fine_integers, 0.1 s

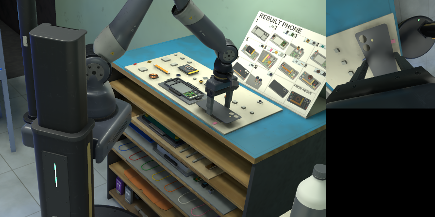R 247 -401 41, 0 0 -100, -81 58 0, 77. Base. Camera -1205 -588 879, 83 23 -51, 29 -95 6
24729,-40081,4089,-14380,27931,-75,7735,0,0,0

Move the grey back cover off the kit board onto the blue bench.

24665,-40087,4542,-14379,27932,-73,7485,-3,-5,2
